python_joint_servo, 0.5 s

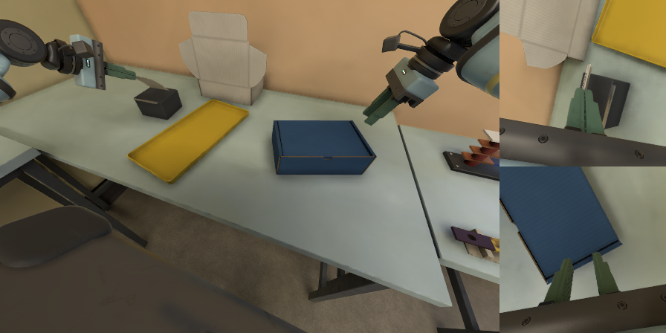R joints 134 9 -90 31 111 -91 -72, 702 -116 142, 0 32 -95, 100 9 3, 29. L joints 145 89 -100 90 105 -44 -98, 593 569 182, 82 -19 -53, -55 -4 -83, 0. Torso joints 297. Base. Head 22 49. Camera 219 29 394, 61 24 -76, 37 -93 0
right.servo_j([2.338, 0.152, -1.574, 0.541, 1.943, -1.596, -1.249])
right.gripper.move(0.029)
left.servo_j([2.525, 1.547, -1.754, 1.563, 1.840, -0.768, -1.708])
left.gripper.move(0.000)
torso.move(0.297)
base.move(0.000, 0.000, 0.000)
head.move(0.382, 0.859)

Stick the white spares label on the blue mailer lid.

left.servo_j([2.522, 1.399, -1.723, 1.904, 1.326, -0.853, -0.919])
head.move(0.380, 0.858)
